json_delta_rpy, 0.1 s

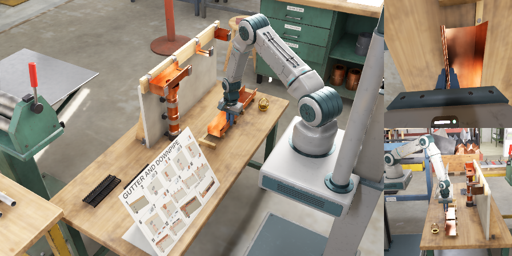R 503 -226 55, 1 0 -100, 100 -1 1, 7. Base. Camera -133 1072 1211, 43 -64 -64, -85 -53 -4

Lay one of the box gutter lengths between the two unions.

{"arm": {"position": {"x": -0.2, "y": 0.1, "z": 5.7}, "grip": 0.00}}
